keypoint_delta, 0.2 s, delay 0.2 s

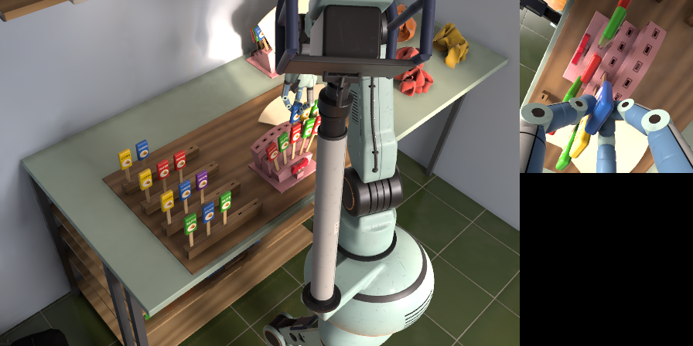R 165 1009 1224, -6 99 -11, -69 4 72, 5, tips 0 -19 146, 5 3 146, -6 3 146. Base. Camera 1242, 4 73 69, 100 -6 0

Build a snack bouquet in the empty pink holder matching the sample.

R500512503495499500501499493t500515493i483489487m517490487
